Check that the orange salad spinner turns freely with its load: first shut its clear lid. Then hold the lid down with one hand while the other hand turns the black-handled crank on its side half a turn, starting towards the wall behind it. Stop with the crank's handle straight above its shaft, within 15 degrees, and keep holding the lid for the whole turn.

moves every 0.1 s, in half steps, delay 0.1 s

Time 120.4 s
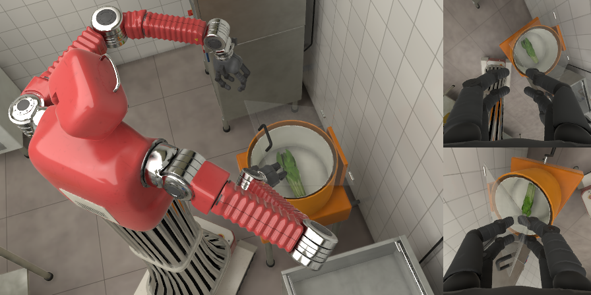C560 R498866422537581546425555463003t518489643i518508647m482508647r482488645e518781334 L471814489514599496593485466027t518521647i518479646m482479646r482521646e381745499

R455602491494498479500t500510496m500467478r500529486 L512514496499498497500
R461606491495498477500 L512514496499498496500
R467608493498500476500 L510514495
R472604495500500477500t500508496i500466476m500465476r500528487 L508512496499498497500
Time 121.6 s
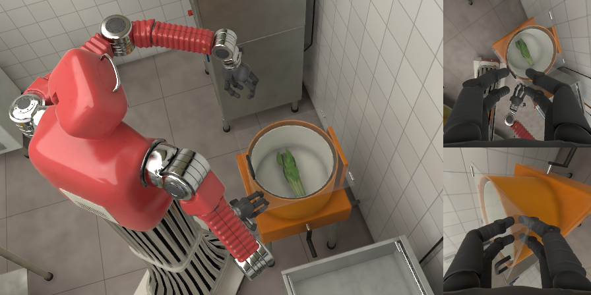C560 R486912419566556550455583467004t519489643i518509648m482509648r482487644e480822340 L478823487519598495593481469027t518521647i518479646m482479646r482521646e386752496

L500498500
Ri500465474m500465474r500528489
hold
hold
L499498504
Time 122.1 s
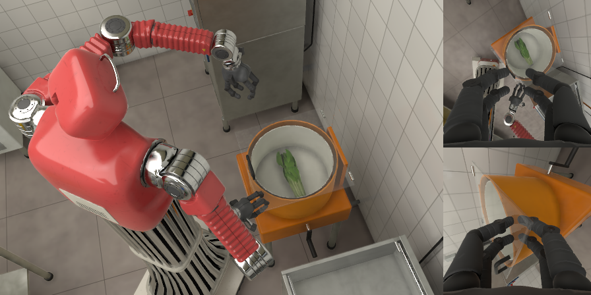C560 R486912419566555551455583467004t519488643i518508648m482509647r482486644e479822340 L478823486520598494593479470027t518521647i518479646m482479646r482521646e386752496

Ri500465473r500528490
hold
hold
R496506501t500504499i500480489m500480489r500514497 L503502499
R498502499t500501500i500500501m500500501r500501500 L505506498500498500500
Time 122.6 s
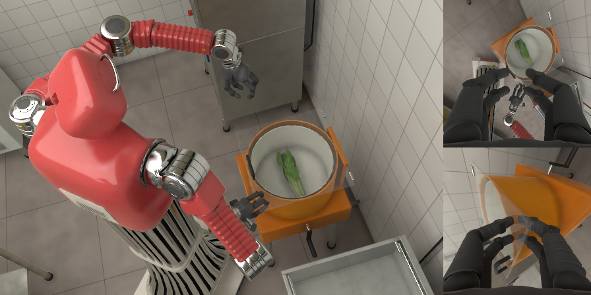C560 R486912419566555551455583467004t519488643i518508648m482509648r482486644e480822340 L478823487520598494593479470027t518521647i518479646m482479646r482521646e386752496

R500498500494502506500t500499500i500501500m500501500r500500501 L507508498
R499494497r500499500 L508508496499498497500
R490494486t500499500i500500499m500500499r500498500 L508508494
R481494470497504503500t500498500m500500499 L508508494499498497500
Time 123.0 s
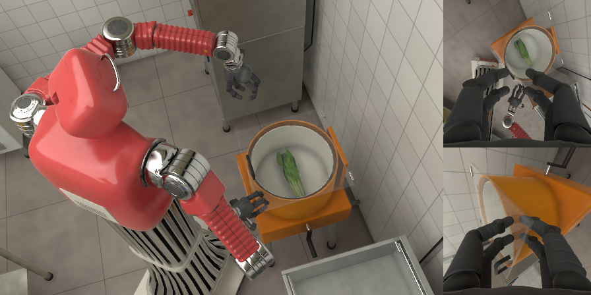C560 R486912419565558549453582466009t519487644i518512649m482512649r482486645e480821339 L480826486521598494593478471027t518521647i518479646m482479646r482521646e387754495

R474494447496512505500t500495500i500502498m500503498r500495500e495492477 L509510492499498496500
R480494430497518509500t500489502i500509497m500509497r500490501 L509510492499498496500
R498496421498524512500t500486503i500516497m500516498r500486502 L509512492499496497500
R520498424498528512500t500485502i500518498m500516499r500485501 L510512495
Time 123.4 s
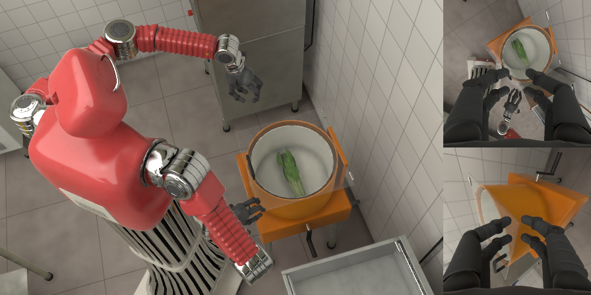C560 R481911407566562542446578469023t519479645i518518647m482518646r482479645e480818333 L482828485523597493593476473027t518521647i518479646m482479646r482521646e388756494

R542500432498528512500t500486501i500515500m500514500r500486501 L510512495501498498500
R560502449498524512500t500488500i500510500m500511500r500488500 L510508495501498496500
R572502468499518508500t500493500r500493500 L508508494499498496500
R576502482500512506500t500498500r500497500 L506508496499498497500
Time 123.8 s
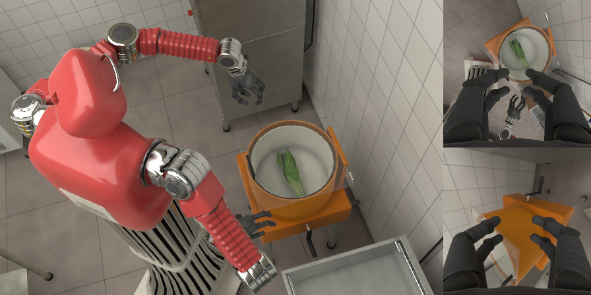C560 R491912394567569529434572479058t519462646i518535646m482535646r482462646e485813328 L484831484525597494593474475027t518521647i518479646m482479646r482521646e389758493

R570502494t500501500r500501500 L506508496
R554502502t500502500 L506506496501498498500
R531500502500502500500t500502500
R510498501
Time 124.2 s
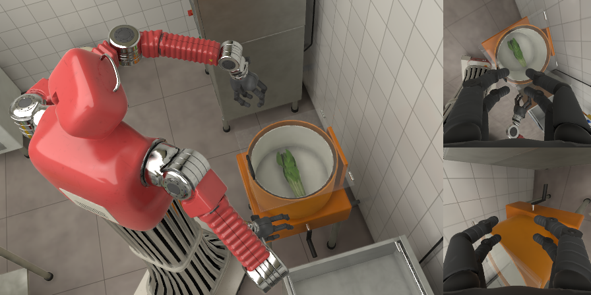C560 R505913393566570526432571482059t519462646i518537646m482537646r482462646e490810329 L486833483526596494593473476027t518521647i518479646m482479646r482521646e390759492

hold
hold
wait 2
R499496497 L501498498
hold
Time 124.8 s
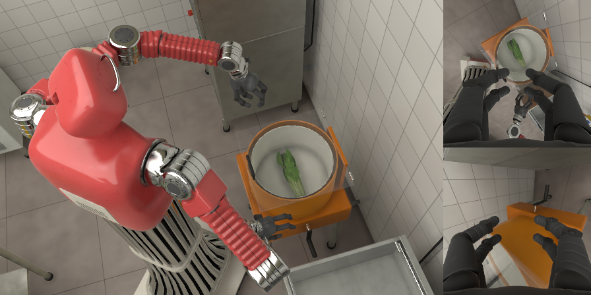C560 R505913393567570526432571483058t519463646i518537646m482537646r482462646e490810329 L486833483526596494593473476027t518521647i518479646m482479646r482521646e390759492

hold
hold
R498500499 L499500497
R498506499e499508502 L498506499e500508500
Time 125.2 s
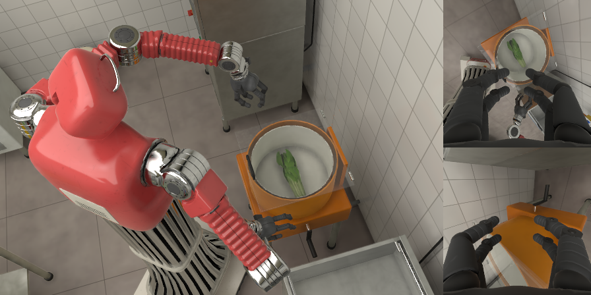C560 R505913393567570526432571483058t519463646i518537646m482537646r482462646e490810329 L486833483526596494593473476027t518521647i518479646m482479646r482521646e390759492

R498514499e498518499 L498514499e500518500
R500524500e497528497 L500524500e500530500
R500532500e495538496 L501532498e500538500
R501542498e494544498 L501540498e500546500
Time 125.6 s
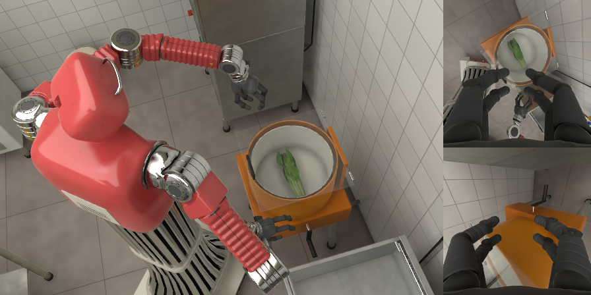C560 R505917393567570526432571483058t519463646i518537646m482537646r482462646e490813329 L486837483526596494593473476027t518521647i518479646m482479646r482521646e390762492

R500548500e492548499 L501546498e501550498
R500548500e491548501 L498548499e501550498
R498540499e496542501 L498542499e500544500
R499538497e498540499 L500538500e500540500
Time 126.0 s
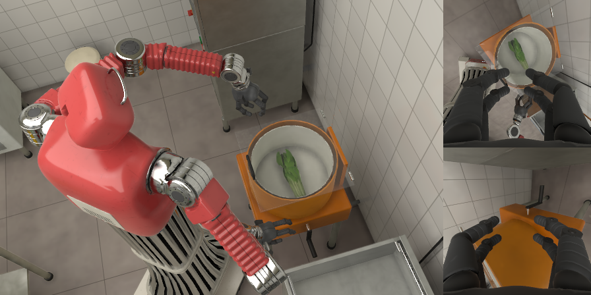C560 R505929393567570526432571483058t519463646i518537646m482537646r482462646e488825329 L486849483526596494593473476027t518521647i518479646m482479646r482521646e390775492

R499538497e498542499 L500538500e500542500
R500540500e496542499 L501538498e500544500
R500538500e498542499 L499538497e500544500
R500538500e498542499 L498540499e500542500
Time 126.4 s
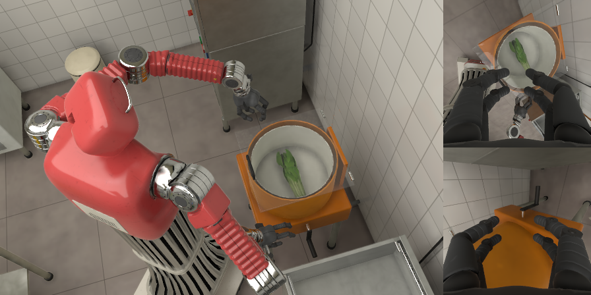C560 R505937393567570526432571483058t519463646i518537646m482537646r482462646e488832328 L486857483526596494593473476027t518521647i518479646m482479646r482521646e390782492

R500538500e498542499 L498538499e499542502
R500536500e499540497 L500534500498500499500e499540502
R499538497e498542499 L500538500e500544500
R499538497e498542499 L500540500e500544500
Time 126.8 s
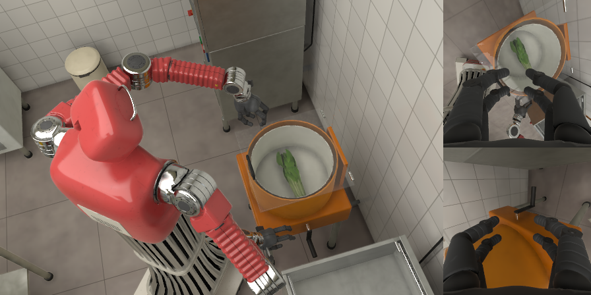C560 R505946393567570526432571483058t519463646i518537646m482537646r482462646e487843328 L486867483527596493593473476027t518521647i518479646m482479646r482521646e390793492

R500536500e498540499 L498538499e501542503
R500538500e497542501 L498538499e501542503
R498538499e498542499 L498538499e502542501
R498538499e498542499 L501538498e502542501
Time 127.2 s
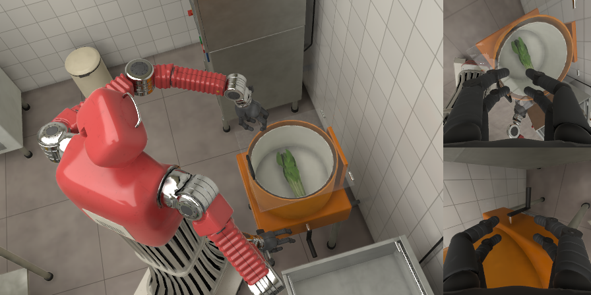C560 R505955393567570526432571483058t519463646i518537646m482537646r482462646e487852328 L486876483527596493593473476027t518521647i518479646m482479646r482521646e390802493

R498540499e498542499 L501540498e501544503
R500538500e498542499 L498538499e501542503
R500538500e498542499 L498536499e501542504
R500538500e498540499 L500536500e501544503
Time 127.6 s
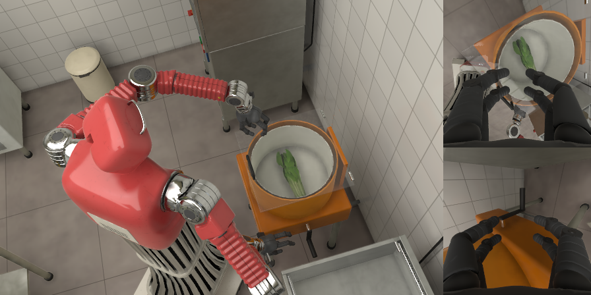C560 R505964393567570526432571483058t519463646i518537646m482537646r482462646e487861328 L486885483527596493593473476027t518521647i518479646m482479646r482521646e390811493

R499538497e498540499 L500538500e501544503
R501538498498500499500e498540499 L498538499e501542503
R500538500e498540499 L498538499e501542504
R500536500500500500500e498540499 L500536500e501542504
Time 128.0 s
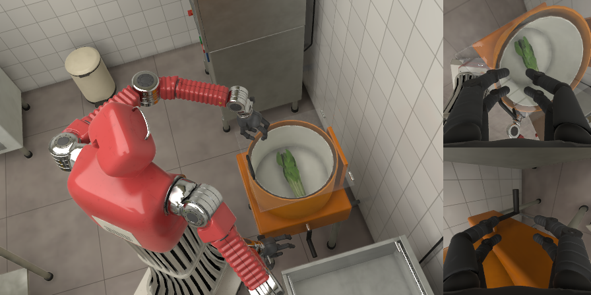C560 R505973393567570525432571482058t519463646i518537646m482537646r482462646e486869328 L486893483526596493593473476027t518521647i518479646m482479646r482521646e390821494

R500530500e499536496 L500528500e501538504
R500522500e502530494 L501520498e500532506
R500512500e501520496 L501512498e501522503
R500504500e499508497 Le502510501
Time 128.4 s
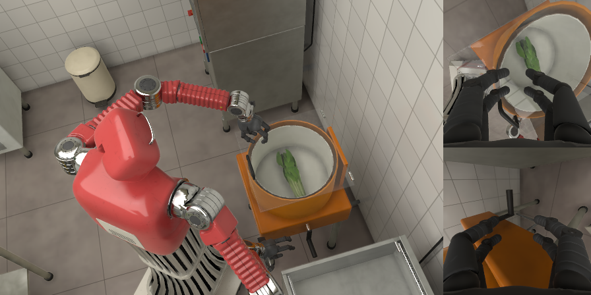C560 R505978393567570525432571482058t519463646i518537646m482537646r482462646e486876327 L486899483527596493593473476027t518521647i518479646m482479646r482521646e390827495

hold
hold
hold
hold
hold
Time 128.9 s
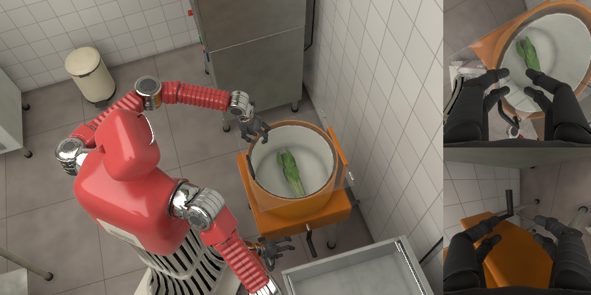C560 R505978393567570525432571482058t519463646i518537646m482537646r482462646e486876327 L486899483527596493593473476027t518521647i518479646m482479646r482521646e390827495

Re477506488
Re453510477
Re443510474
Re440510477
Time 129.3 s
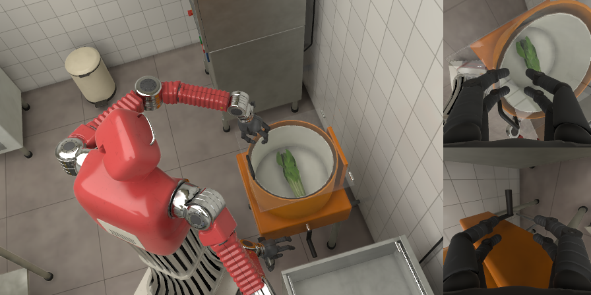C560 R505978393566570525432571482058t519463646i518537646m482537646r482462646e479877323 L486899483527596493593473476027t518521647i518479646m482479646r482521646e390827495

Re437512480
Re434512484
Re431512487
Re429512492
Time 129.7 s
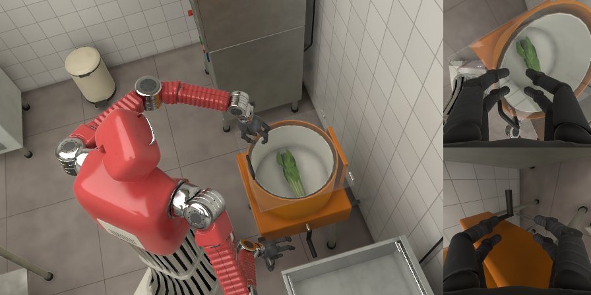C560 R505979393566570525432571482058t519463646i518537646m482537646r482462646e465880319 L486899483527596493593473476027t518521647i518479646m482479646r482521646e390828495

Re429512497
Re430512501
Re430510508
Re442508510
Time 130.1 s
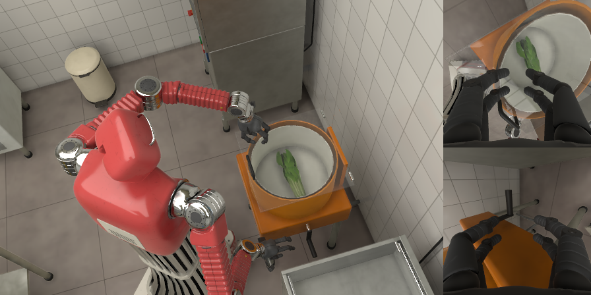C560 R505978393566570525432571482058t519463646i518537646m482537646r482462646e450882319 L486899483527596493593473476027t518521647i518479646m482479646r482521646e390827495

hold
hold
hold
hold
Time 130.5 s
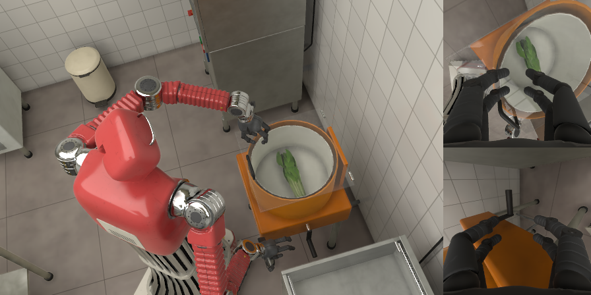C560 R505979393567570525432571482058t519463646i518537646m482537646r482462646e446882320 L486899483527596493593473476027t518521647i518479646m482479646r482521646e390827495

R518504496 L498508499
R539514492502498501500 L500522500
R556524492 L500528500
R563532496 L500528500502502501500
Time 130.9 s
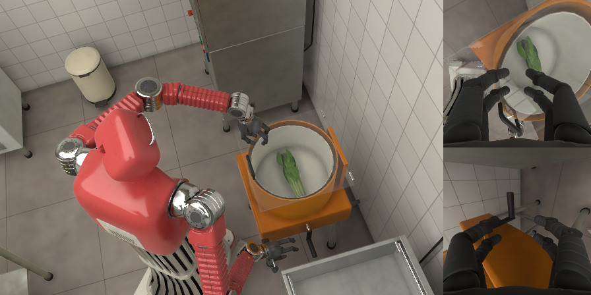C560 R513982392566570526432571482058t519463646i518537646m482537646r482462646e451883321 L486903483526596493593473476027t518521647i518479646m482479646r482521646e390830495

R561536500 L500522500
R559536501503500499500 L500518500
R552532501 L500514500
R537526502 L498510499
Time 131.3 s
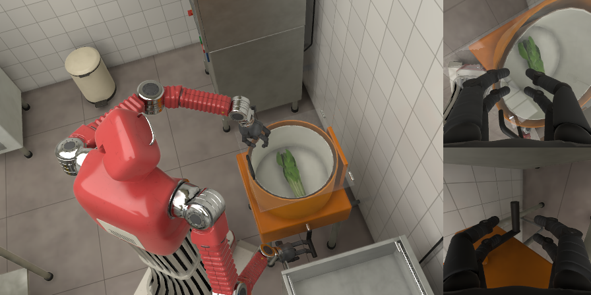C560 R525990392567569527432572483058t519463646i518537646m482537646r482462646e457888329 L486907483526596494593473475026t518521647i518480645m482480645r482521646e391832494

R521514501 L500510500m500499502
R508504501 Li500498502m500497502
hold
Li500496503m500495503
hold
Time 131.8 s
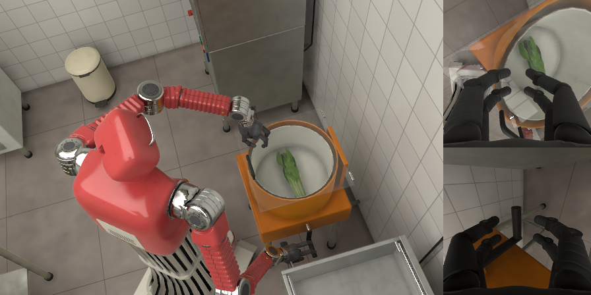C560 R528992392567569527432572483058t519463646i518537646m482537646r482462646e459889331 L486907484526596494593473475024t518521647i518481646m482482645r482521646e391832493

Li500495503m500494503
R509508503t500503500i500497500m500497500r500503500
R528528512t500505500i500495500m500495500r500505500 Li500494503m500493503
R544542519500498500500t500505500
R550548519t500505500i500496500m500496500r500505500 Li500493503m500492503
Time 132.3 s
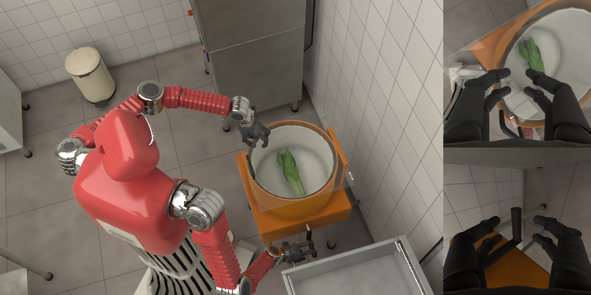C560 R532996394567569528433572483052t519466646i518534646m482534646r482465646e462892338 L486907483526596494593473475025t518521647i518481646m482481646r482521646e391832494

R549548519t500505500i500496500m500496500r500505500 Li500493502
R540544518t500505500i500496500m500496500
R528530512t500505500i500496500m500496500r500504500 Li500493502m500492503
Rt500505500i500496500m500496500r500505500 Lm500491503
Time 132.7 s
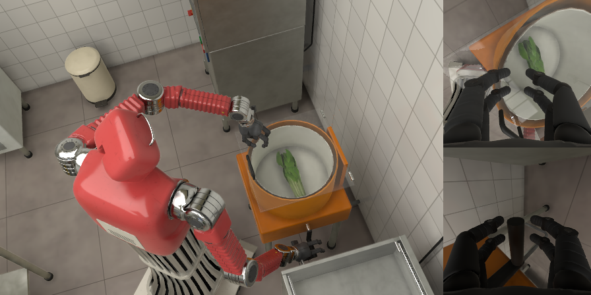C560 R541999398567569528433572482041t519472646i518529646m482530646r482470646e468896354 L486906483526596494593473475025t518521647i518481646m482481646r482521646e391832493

Rt500505500i500496500m500496500 Li500492502
Rt500505500i500496500m500496500r500504500 Lm500491502
Rt500505500i500496500m500496500r500504500 Li500492502m500490502
Rt500505500i500496500m500496500r500504500 Li500492502
